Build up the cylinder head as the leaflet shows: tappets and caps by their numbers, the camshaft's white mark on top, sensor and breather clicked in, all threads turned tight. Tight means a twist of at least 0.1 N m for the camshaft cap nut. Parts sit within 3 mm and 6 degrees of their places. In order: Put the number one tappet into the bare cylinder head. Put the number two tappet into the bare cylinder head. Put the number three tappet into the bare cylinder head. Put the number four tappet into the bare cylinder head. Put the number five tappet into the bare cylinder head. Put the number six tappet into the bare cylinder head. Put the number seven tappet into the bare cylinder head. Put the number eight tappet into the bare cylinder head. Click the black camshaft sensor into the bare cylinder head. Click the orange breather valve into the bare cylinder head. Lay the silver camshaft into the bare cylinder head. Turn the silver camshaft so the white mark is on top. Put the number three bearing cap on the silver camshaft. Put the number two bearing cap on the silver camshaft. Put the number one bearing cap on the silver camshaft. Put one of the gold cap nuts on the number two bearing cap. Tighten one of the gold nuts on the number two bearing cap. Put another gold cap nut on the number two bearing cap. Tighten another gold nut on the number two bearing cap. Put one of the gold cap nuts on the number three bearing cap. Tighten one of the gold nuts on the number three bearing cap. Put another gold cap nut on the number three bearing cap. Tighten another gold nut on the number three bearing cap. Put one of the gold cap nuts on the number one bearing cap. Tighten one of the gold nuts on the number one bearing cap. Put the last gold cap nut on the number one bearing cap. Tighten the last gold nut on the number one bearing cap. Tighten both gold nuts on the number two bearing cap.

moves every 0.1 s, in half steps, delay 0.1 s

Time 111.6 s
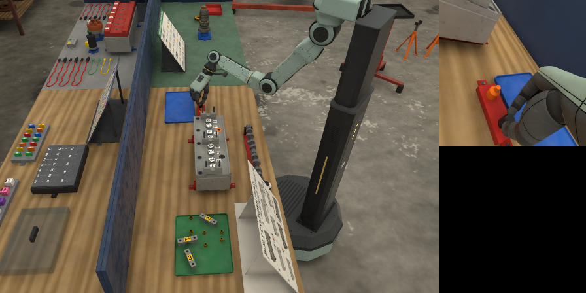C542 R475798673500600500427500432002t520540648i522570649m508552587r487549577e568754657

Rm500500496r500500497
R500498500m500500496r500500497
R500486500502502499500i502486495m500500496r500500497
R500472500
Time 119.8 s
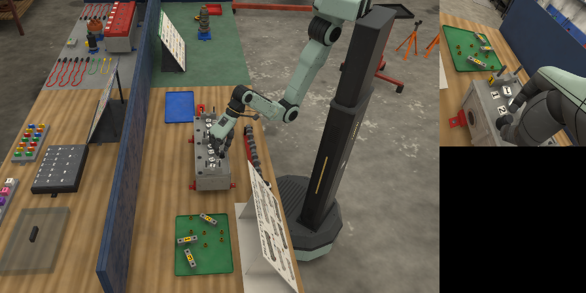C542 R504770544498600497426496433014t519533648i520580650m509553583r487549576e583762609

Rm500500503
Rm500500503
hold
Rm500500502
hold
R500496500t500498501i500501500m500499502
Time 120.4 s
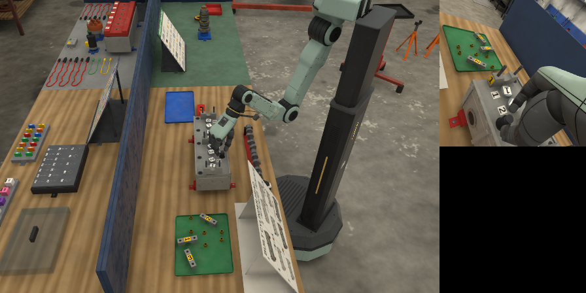C542 R504770544498600497426497433014t519533648i520580650m508553588r487548579e583762609

R500478500
R500452500t500498500
R499420503
R495398508500502500500
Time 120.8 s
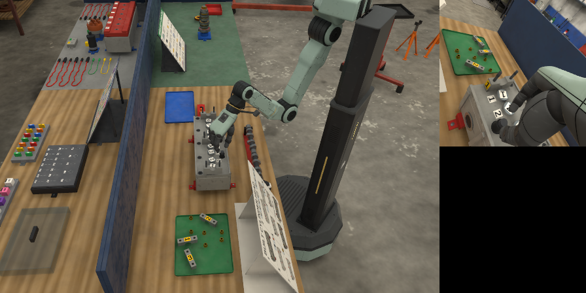C542 R504763544498600497426496433016t519531649i521581650m508552590r487548579e581761608

R480398533500506500500
R465414560501508497500
R452446582501508497500
R443474599502508499500
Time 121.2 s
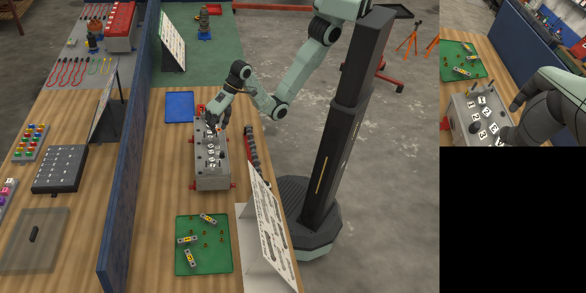C542 R499743553498600497423496436017t519531649i521581650m508552590r487548579e568755603

R441498604502508499500
R441510604502508499500
R445518604502508499500
R449520607502508499500
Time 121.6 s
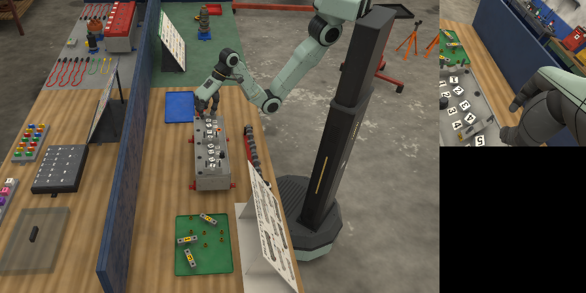C542 R486743576499600498419497441017t519531649i521581650m508552590r487548579e561753613

R456522611502508499500
R463522612500508500500
R470522614501506502500
R475520614503506501500
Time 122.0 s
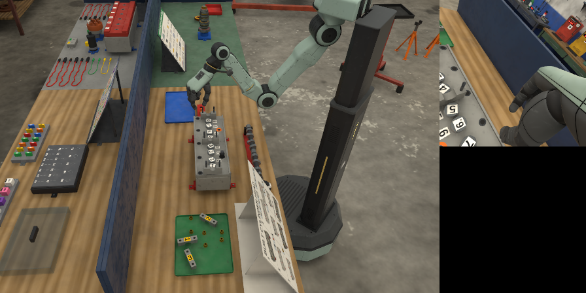C542 R476747600499600498416498445017t519531649i521581650m508552590r487548579e559753625

R484520615502508499500
R491520617502508499500
R495522617502508499500
R499526616502508499500
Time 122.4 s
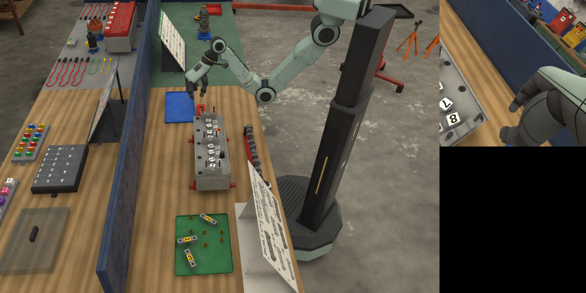C542 R473752626499600499413499450017t519531649i521581650m508552590r487548579e559753637

R504536612503508501500
R504548607502508499500
R504566595502508499500
R503584580502508499500
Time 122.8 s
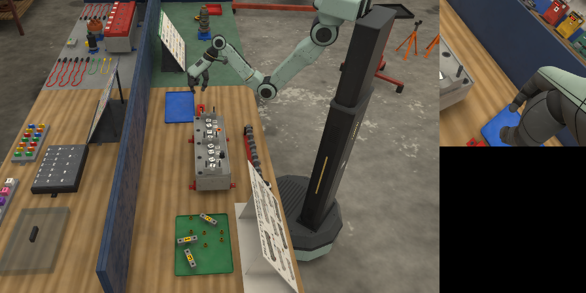C542 R473761650500600499411499455017t519531649i521581650m508552590r487548579e563755646

R502600557502508499500
R501604536503508501500
R501586519503506501500
R500560506503504501500
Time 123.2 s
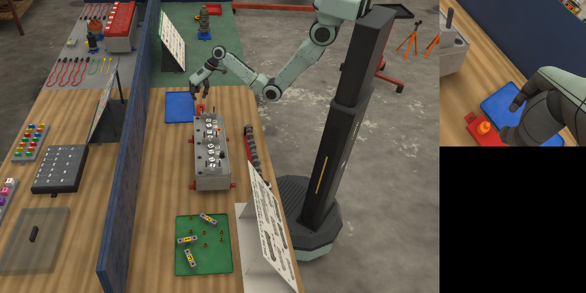C542 R474782662500600499408500460017t519531649i521581650m508552590r487548579e571758649

R500530500
R501510497
hold
hold
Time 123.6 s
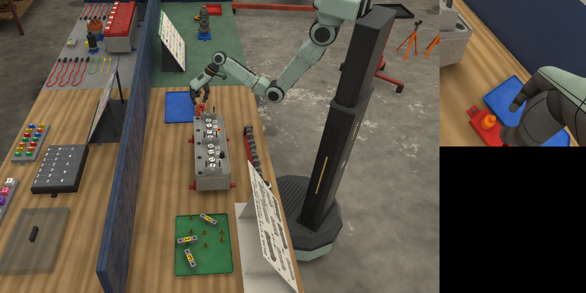C542 R474788662500600500408500462017t519531649i521581650m508552590r487548579e574760648

hold
hold
R503506490t500504500i500496500
R507516480t500505500i500494500
R510526477t500505500i500495500
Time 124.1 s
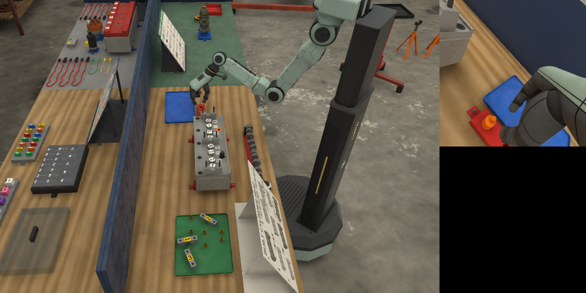C542 R474789662500600500408500462016t519531649i521580650m508552590r487548579e575760647

R509530479t500501500
R504530488t501504499i501495498m500500498r500501499
R501524497t500500501i500499500m500501500r500500501
R500514500t500501500i500499500r500500501
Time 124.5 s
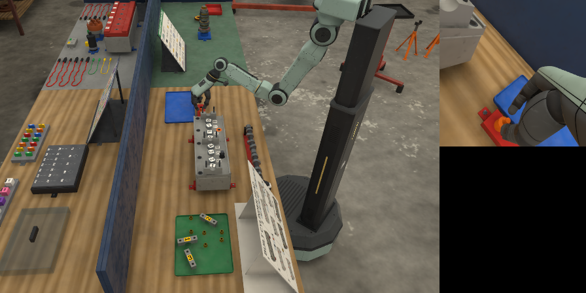C542 R476795657500600500408500462009t520536648i521575650m508552590r487548579e579762644

Rt500504499i500496499m500500499r500500499
Rt500501500i500501500m500499500r500501500
Rr500501500
Rt500499501i500502501m500500501r500500501
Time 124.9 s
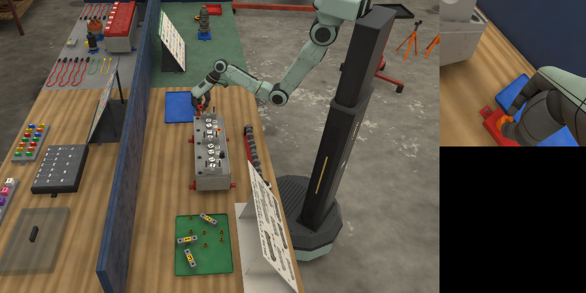C542 R476797657500600500408500462004t520539648i521571649m508553589r487549579e579763644

Rt500504500i500497500
R500500500500498500500t500505500i500496500
R500500500500500500500t500506500i500496500
Rt500505500i501496500
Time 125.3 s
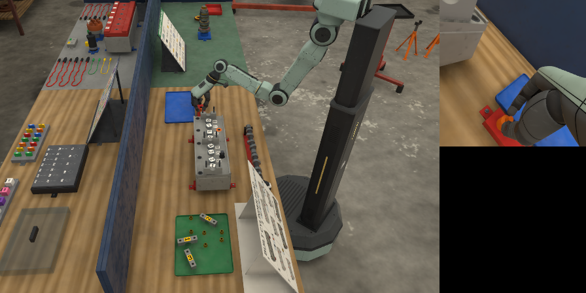C542 R476797657500600500408500461002t520540649i521571650m508552590r487549580e579763644

Rt500499500i501496500
R500500500500498500500t500503499i500498499
Rt500508497i500494498m500500498r500500498
R500498500500502500500i500496498m500500496r500500496
